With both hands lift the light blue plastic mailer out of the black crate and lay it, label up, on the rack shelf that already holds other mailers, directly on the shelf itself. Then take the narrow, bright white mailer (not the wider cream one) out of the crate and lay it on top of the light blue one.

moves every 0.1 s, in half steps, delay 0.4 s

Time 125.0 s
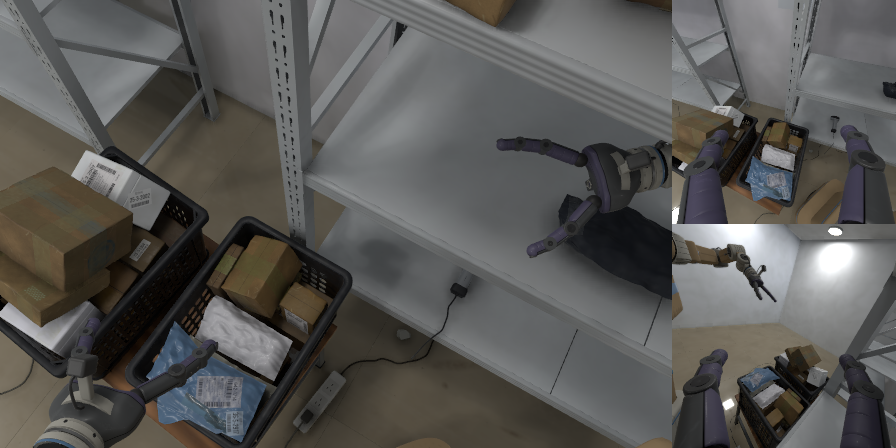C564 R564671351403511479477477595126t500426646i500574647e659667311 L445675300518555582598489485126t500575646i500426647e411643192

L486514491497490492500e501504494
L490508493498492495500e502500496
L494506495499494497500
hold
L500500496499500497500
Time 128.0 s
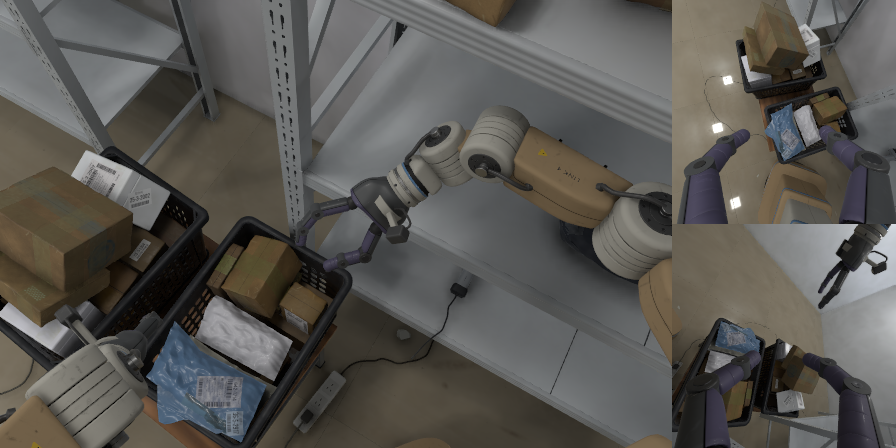C564 R492699339424553462437426523052t500464646i500532646e588653327 L429701305472589536569492572081t500549647i500452647e426618238

R445524462533492500500 L499516506488478492500
R457520468527496500500 L500512504492482494500
R474512476519498498500 L503504504495488497500
L504500500
hold
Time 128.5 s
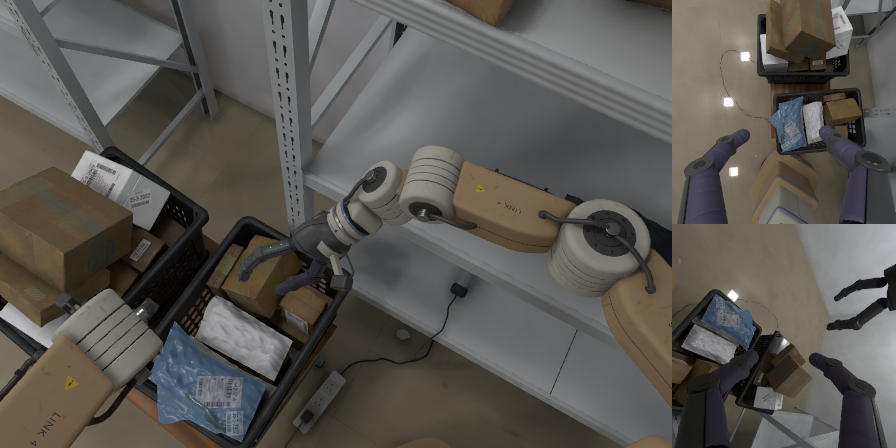C564 R474707330428563472436424493059t500462646i500537647e574653320 L428707307473594518551498586081t500549647i500452647e432621248

R505498498
hold
hold
hold
R506496496
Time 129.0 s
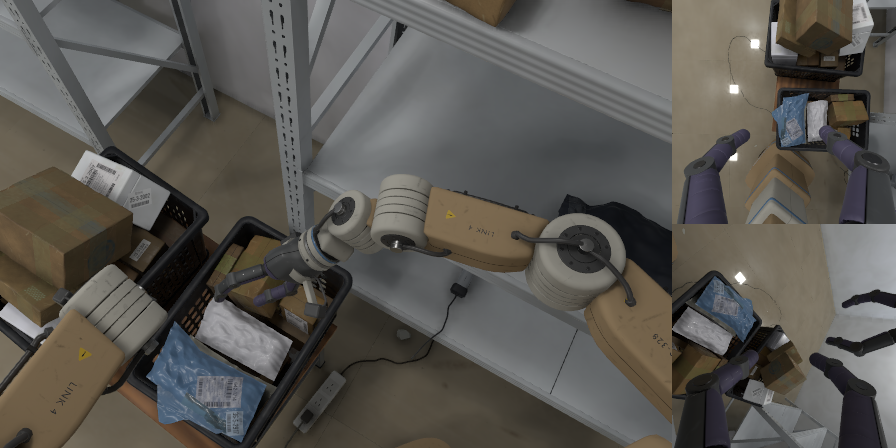C564 R469710326429567478435426483059t500462646i500538647e570653318 L428708308473596513545500589081t500549647i500452647e433622251

R509494495 L504494497
R509494495 L504494495
Re500490500
L504496497
hold
hold
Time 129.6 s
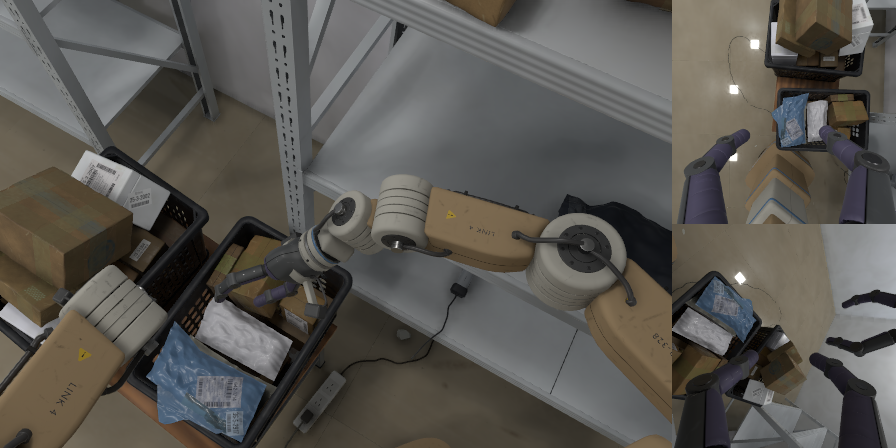C564 R469710326429567478435426483059t500462646i500538647e571653319 L428708308473596513545500589081t500549647i500452647e433622250

R506498496
R506502496 L504502497
R504510495e492524494 L504510497e502518505
R504520497e490536493 L504520497e500532504
R504528497e492542494 L503528499e498542504
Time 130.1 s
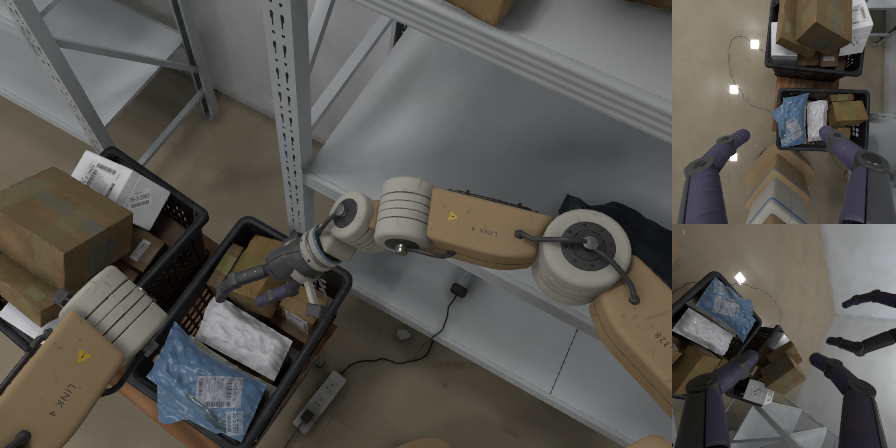C564 R469710326429567478435426483059t500462646i500538647e572652319 L428708308473596513545500589081t500549647i500452647e433622250

R504532497e493542497 L503532499e497548505
R505540498e493548497 L503538499e497554505
R505546498e491554496 L504546497e497558505
R505554498e492558494 L504554497e497562507
R504546497e491552496 L504546497e497554505
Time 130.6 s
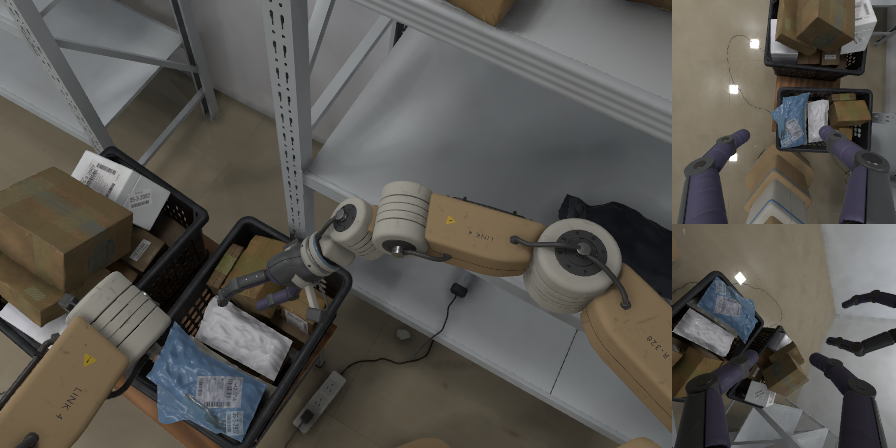C564 R469716326429567478435426483059t500462646i500538647e571660319 L428714308474596513545500589081t500549647i500452647e432629250

R504540497e493546497 L504540497e500550504
R504540497e495546497 L504540497e500550504
R505544498e495550497 L503544499e499556506
R506542496e495550497 L503542499e499554506
R505536498e495544497 L503536499e500546504
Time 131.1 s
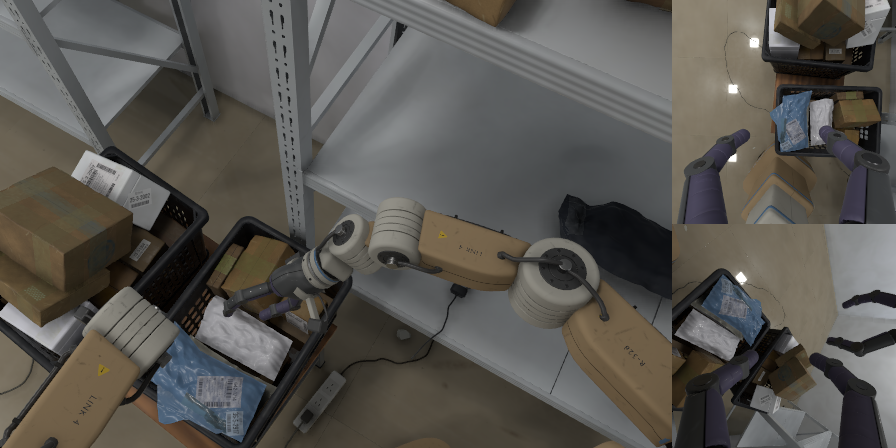C564 R469729326429567478435426483059t500462646i500538647e571674319 L428727308473596513545500589081t500549647i500452647e431643251

R504538497e493544497 L504538497e500548504
R504538497e494544499 L504538497e500548504
R504544495e494548499 L504544497e499554506
R505540498e494546499 L503540499e499550506
R505540498e494544499 L503538499e499548506
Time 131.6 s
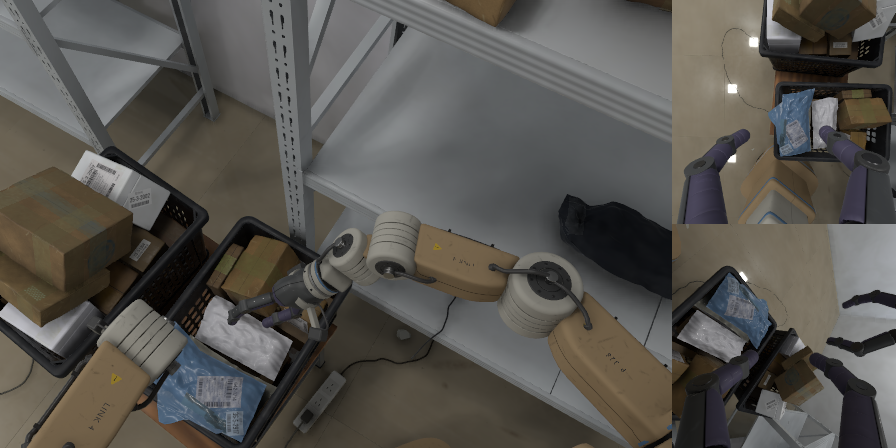C564 R469741326429567478435426483059t500462646i500538647e571686319 L428740308473596513545500589081t500549647i500452647e430656251

R504534497e496540500 L504534497e500544504
R504538495e496544500 L504538497e499548506
R504536495e494542499 L503536499e499546506
R504534497e494538499 L503532499e499542506
R504532497e494536499 L503532499e500540504
